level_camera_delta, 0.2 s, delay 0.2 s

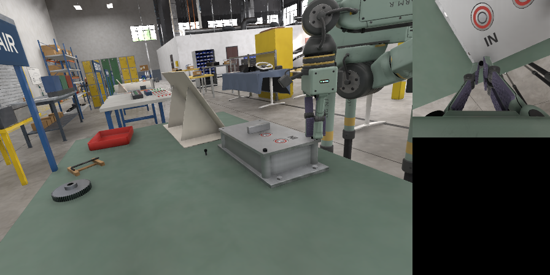R 245 185 530, 0 100 0, 14 0 99, 8. Base. Camera 1139, -4 30 95, 99 12 0

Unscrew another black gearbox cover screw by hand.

R498500505500395500492 B500500500
